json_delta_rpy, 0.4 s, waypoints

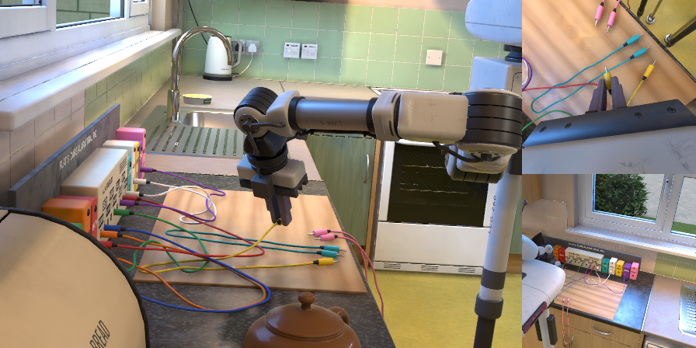R 606 86 80, -25 -39 -88, -85 53 0, 10. Base. Camera 705 1407 456, -4 -97 -22, -100 3 7

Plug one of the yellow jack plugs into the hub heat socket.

{"arm": {"position": {"x": 61.7, "y": -7.3, "z": 3.9}, "rotation": {"roll": 0.0, "pitch": -0.4, "yaw": 34.8}, "grip": 0.00}}
